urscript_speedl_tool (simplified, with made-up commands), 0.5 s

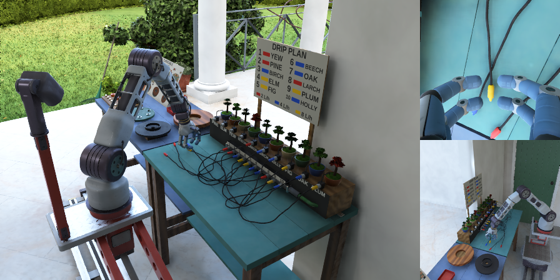R -94 875 1637, 21 97 9, -63 21 -74, 21, tips 19 -19 130, 18 18 131, -18 19 131, -18 -19 131. Base. Camera 915, 0 46 89, 100 0 0

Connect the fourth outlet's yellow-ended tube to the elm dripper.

speedl(in_tool([-0.006, 0.006, 0.069, 0.00, 0.05, 0.10]), a=5)
rq_move(213)
set_thumb([0.000, 0.000, 0.000])
set_index([0.000, 0.000, 0.000])
set_middle([0.000, 0.000, 0.000])
set_ring([0.000, 0.000, 0.000])
set_base([0.000, 0.000, 0.000])
